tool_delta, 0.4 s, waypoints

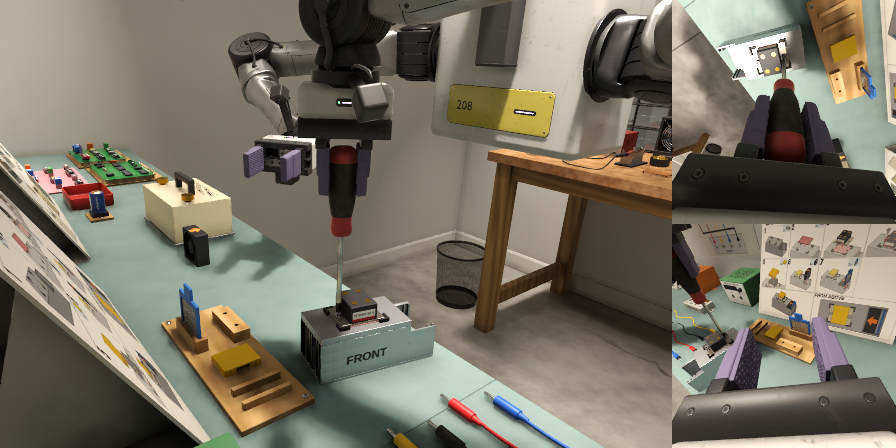R -101 169 734, -31 5 -95, -95 0 31, 52. L 11 132 511, 1 100 0, -100 1 -1, 29. Camera 368, 1 34 94, 100 -3 0

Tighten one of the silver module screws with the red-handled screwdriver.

R500500500 L500500501499500601471
